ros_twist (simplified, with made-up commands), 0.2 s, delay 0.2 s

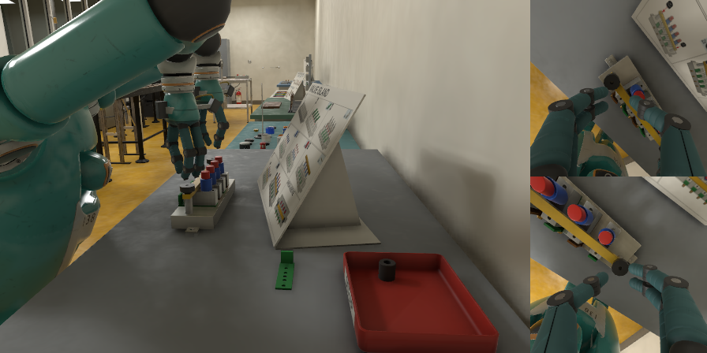R 335 -59 120, 1 0 -100, 42 -91 0, 28, tips 0 -23 145, 12 22 147, -12 22 147. L 405 145 134, 0 -1 -100, 56 -83 1, 29, tips 0 24 145, 12 -22 147, -12 -22 146. Base. Camera 322 -855 317, 21 94 -27, 98 -22 -2

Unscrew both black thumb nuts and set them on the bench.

right_twist: {linear: {x: 0.000, y: 0.000, z: 0.000}, angular: {x: 0.00, y: 0.00, z: 0.00}}
right_gripper: {position: 0.028}
right_thumb: {thumb_x: 0.000, thumb_y: 0.000, thumb_z: 0.000}
right_index: {index_x: 0.000, index_y: 0.000, index_z: 0.000}
right_middle: {middle_x: 0.000, middle_y: 0.000, middle_z: 0.000}
left_twist: {linear: {x: 0.001, y: 0.004, z: -0.004}, angular: {x: 0.01, y: -0.03, z: -0.02}}
left_gripper: {position: 0.029}
left_thumb: {thumb_x: 0.000, thumb_y: 0.000, thumb_z: 0.000}
left_index: {index_x: 0.000, index_y: 0.000, index_z: 0.000}
left_middle: {middle_x: 0.000, middle_y: 0.000, middle_z: 0.000}
cmd_vel: {linear: {x: 0.000, y: 0.000}, angular: {z: 0.00}}
